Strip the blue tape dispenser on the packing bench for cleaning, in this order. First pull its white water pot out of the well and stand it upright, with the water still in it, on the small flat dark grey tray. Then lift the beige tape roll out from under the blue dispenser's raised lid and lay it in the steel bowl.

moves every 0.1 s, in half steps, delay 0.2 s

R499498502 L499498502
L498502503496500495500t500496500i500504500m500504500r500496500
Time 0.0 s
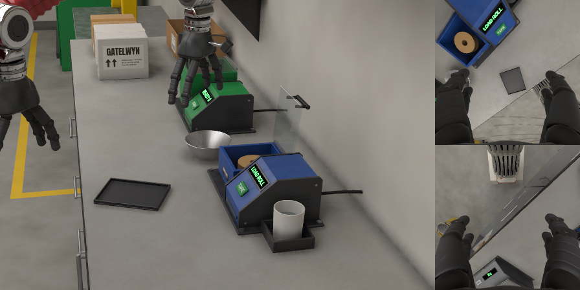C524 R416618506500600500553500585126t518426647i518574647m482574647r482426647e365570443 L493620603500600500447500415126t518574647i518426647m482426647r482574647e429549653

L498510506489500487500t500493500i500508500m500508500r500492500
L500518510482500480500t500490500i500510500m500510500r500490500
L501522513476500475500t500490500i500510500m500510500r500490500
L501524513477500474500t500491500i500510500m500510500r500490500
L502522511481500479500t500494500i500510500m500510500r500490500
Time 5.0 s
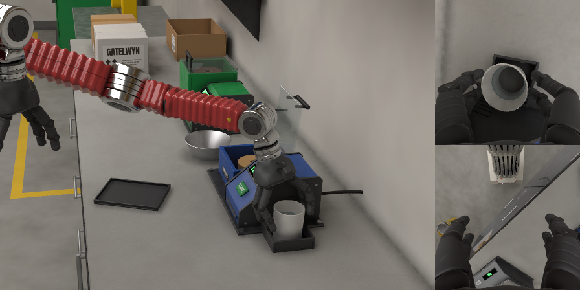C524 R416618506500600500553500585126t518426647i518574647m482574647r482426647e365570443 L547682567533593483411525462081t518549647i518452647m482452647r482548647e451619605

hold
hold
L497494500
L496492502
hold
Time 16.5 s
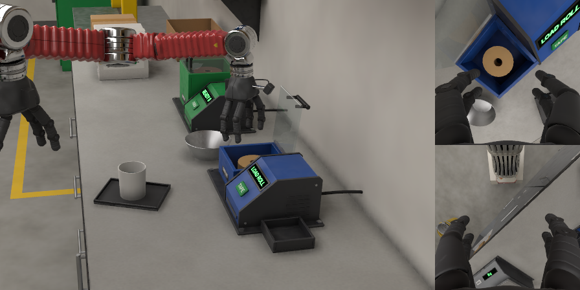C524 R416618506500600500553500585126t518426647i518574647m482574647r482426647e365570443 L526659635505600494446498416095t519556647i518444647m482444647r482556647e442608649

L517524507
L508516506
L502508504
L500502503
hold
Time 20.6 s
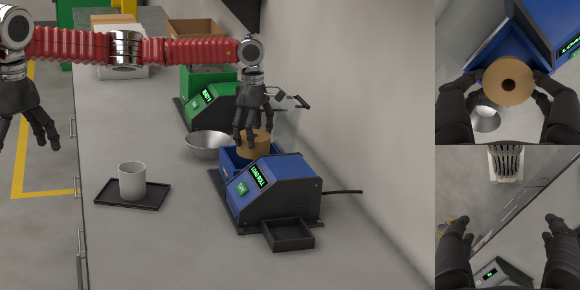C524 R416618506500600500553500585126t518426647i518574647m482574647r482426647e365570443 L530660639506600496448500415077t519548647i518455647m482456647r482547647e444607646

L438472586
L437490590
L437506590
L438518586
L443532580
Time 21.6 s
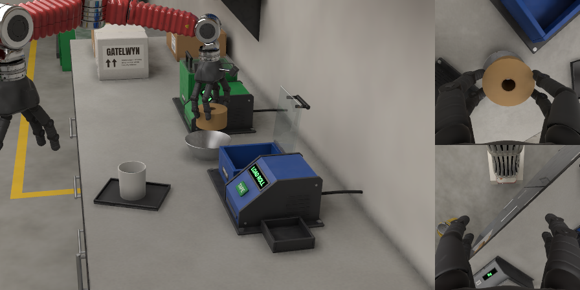C524 R416618507500600500553500585126t518426647i518574647m482574647r482426647e365570443 L501661680506600496448500415077t519548647i518455647m482456647r482547647e417587679

L497518500
L497508500
hold
hold
hold
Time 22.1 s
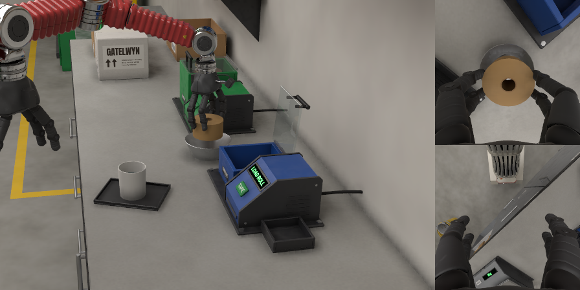C524 R416618507500600500553500585126t518426647i518574647m482574647r482426647e365570443 L499670683506600496448500415077t519548647i518455647m482456647r482547647e417588679

L500502500
L500512500
L500526503
L500536503
L499538502
L497536500
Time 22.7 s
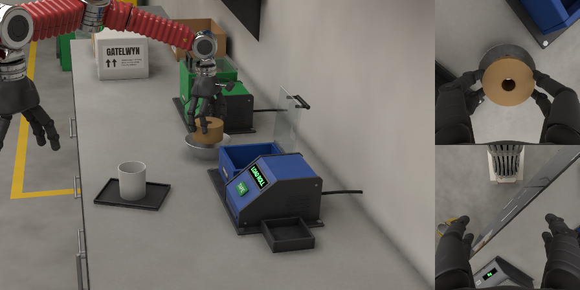C524 R416618506500600500553500585126t518426647i518574647m482574647r482426647e365570443 L500674683506600496448500415077t519548647i518455647m482456647r482547647e418591678

L498526503
L499518502
L498510499
L498502499
hold
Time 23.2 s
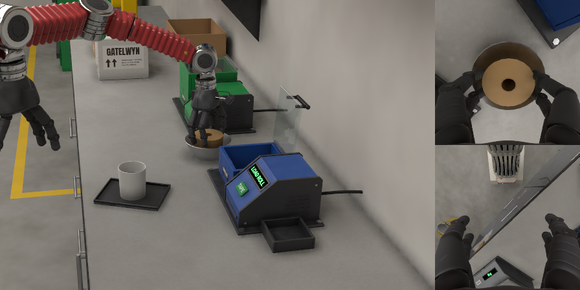C524 R416618507500600500553500585126t518426647i518574647m482574647r482426647e365570443 L499683683506600496448500415077t519548647i518455647m482456647r482547647e420595677

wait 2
Lt500494500i500508500m500509500r500491500
L499496502t500501500i500500501m500500501r500500501
L499494502i500499500m500499500r500501500
Lt500501500
L500494500i500500499m500500499r500501500
L500490500t500501500i500499500m500499500r500501500
L499484502t500503500i500497500m500497500r500503500
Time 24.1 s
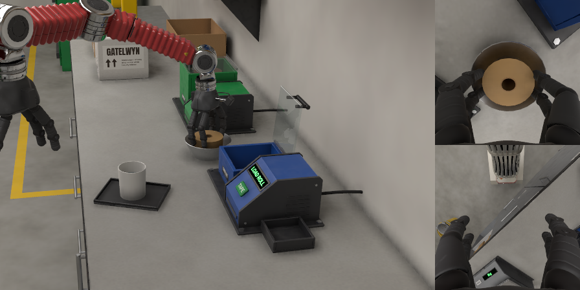C524 R416618506500600500553500585126t518426647i518574647m482574647r482426647e365570443 L499683683506600496448500415081t519549647i518453647m482454647r482549647e420595677

L497474500
L498456499t500501500
L495436496i500498500m500497500r500500499
L481418492
L466412483r500499500
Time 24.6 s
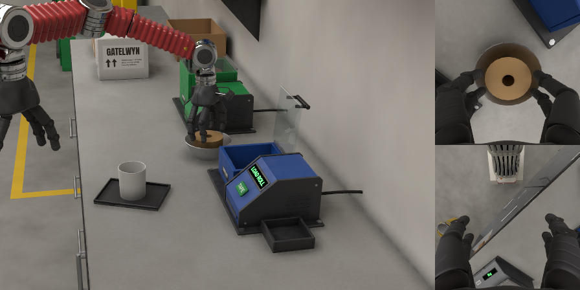C524 R416618507500600500553500585126t518426647i518574647m482574647r482426647e365570443 L500675683506600496448500415086t519552647i518450647m482451647r482552647e418589678

L456416476
L453428473
L458442477
L465456480
L473470486
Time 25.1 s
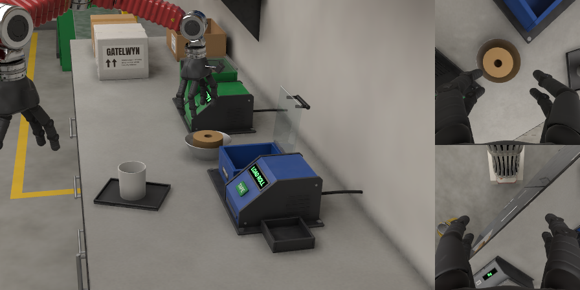C524 R416618506500600500553500585126t518426647i518574647m482574647r482426647e365570443 L490654678507600497448501415087t519552647i518449647m482449647r482551647e407570682

L481482492
L489488495
hold
hold
hold
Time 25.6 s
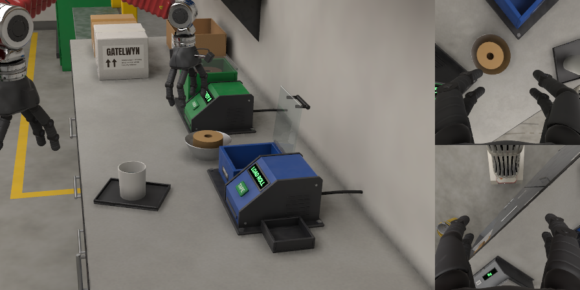C524 R416618507500600500553500585126t518426647i518574647m482574647r482426647e365570443 L484649675506600496448500415087t519552647i518449647m482449647r482551647e403565682

hold
hold
hold
hold
hold
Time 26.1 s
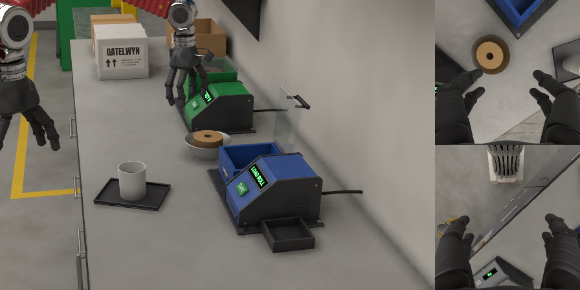C524 R416618507500600500553500585126t518426647i518574647m482574647r482426647e365570443 L484649675506600496448500415087t519552647i518449647m482449647r482551647e403565682

hold
hold
hold
hold
hold
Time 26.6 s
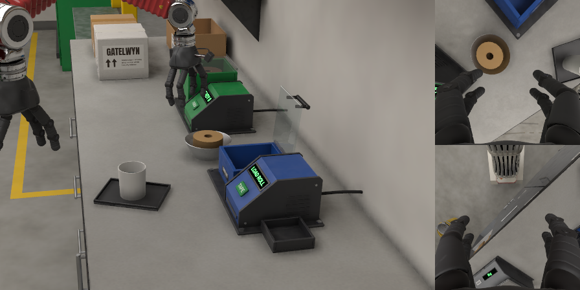C524 R416618506500600500553500585126t518426647i518574647m482574647r482426647e365570443 L484649675506600496448500415087t519552647i518449647m482449647r482551647e403565682

done
